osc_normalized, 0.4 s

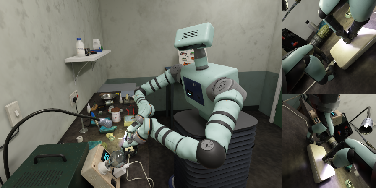R 519 43 777, 30 17 -94, 80 48 35, 0, tips 10 41 102, 18 40 105, 2 44 105. L 540 118 751, 6 -2 -100, -96 26 -6, 2, tips 15 -28 90, 15 -47 92, 5 -38 53. Base. Camera 628 804 1303, -22 -92 -32, -97 25 -5

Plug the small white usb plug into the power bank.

[0.000, 0.000, 0.000, 0.000, 0.000, 0.000, 1.00, 0.000, 0.000, 0.000, 0.000, 0.000, 0.000, 0.000, 0.000, 0.000, -0.003, -0.011, 0.001, -0.001, 0.000, -0.018, 1.00, 0.000, 0.000, 0.000, 0.000, 0.000, 0.000, 0.000, 0.000, 0.000, 0.000, 0.000, 0.000]
